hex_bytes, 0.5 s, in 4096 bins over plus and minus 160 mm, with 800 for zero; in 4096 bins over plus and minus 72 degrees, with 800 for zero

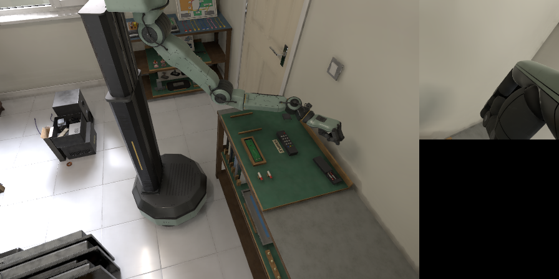R 591 854 742, 48 77 -42, 57 -64 -52, 0, tips 27 53 97, 23 58 149, 8 52 90, -13 49 79. Camera 1087, 0 75 66, 100 0 0

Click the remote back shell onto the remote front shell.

84686B8557E77DA827FFF80080080080B7F37F4800800800800800800
